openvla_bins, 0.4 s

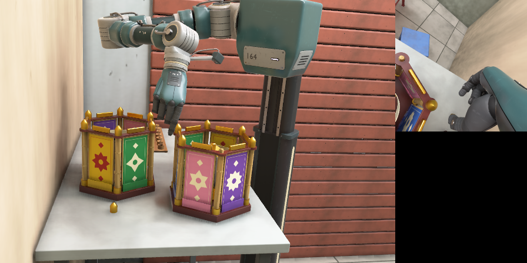R -66 -16 1005, -19 85 49, -1 50 -87, 23, tips 15 21 124, 15 74 125, 6 43 74, -10 41 66, -21 39 60. Base. Camera 514, 7 -96 -28

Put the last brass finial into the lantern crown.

89 148 130 126 170 163 59 128 128 128 128 128 128 128 128 128 128 128 128 128 128 128 128 128 128
